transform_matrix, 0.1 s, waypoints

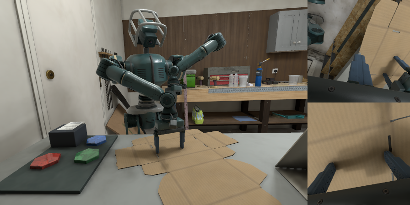R 526 -57 15, 0 0 -100, -2 -100 0, 100. L 315 60 125, 24 -14 -96, 97 3 23, 0. Base. Camera 1067 -289 331, -93 29 -20, 31 95 -4
right matrix: 1.000 -0.018 0.002 0.526 -0.018 -1.000 0.001 -0.057 0.002 -0.001 -1.000 0.015; gripper: 0.100
left matrix: 0.004 0.972 0.236 0.315 0.990 0.028 -0.135 0.060 -0.138 0.235 -0.962 0.125; gripper: 0.000
base: 0.000 0.000 0.000

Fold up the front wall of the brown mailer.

right matrix: 1.000 -0.017 -0.015 0.492 -0.016 -1.000 0.011 -0.043 -0.015 -0.011 -1.000 0.006
left matrix: -0.002 0.973 0.229 0.316 0.990 0.034 -0.138 0.060 -0.142 0.227 -0.964 0.125
